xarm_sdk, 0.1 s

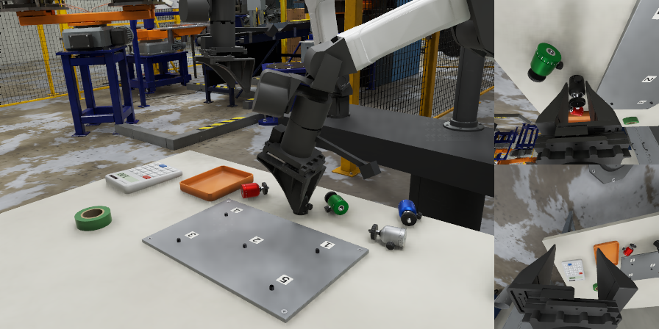R 356 -350 180, 6 -1 -100, 19 98 0, 75. L 474 -28 20, 10 -34 -94, 96 30 0, 32. Camera 973 473 354, -57 -75 -34, -78 62 -5
right.set_servo_cartesian([355.7, -350.1, 180.1, 179.8, 3.7, 169.2])
right.set_gripper_position(850)
left.set_servo_cartesian([474.1, -27.6, 19.6, -179.9, 20.7, 107.3])
left.set_gripper_position(368)

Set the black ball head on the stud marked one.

right.set_servo_cartesian([355.6, -350.1, 180.1, 179.8, 3.7, 169.2])
left.set_servo_cartesian([474.4, -27.9, 19.3, -179.9, 20.7, 107.3])
left.set_gripper_position(194)
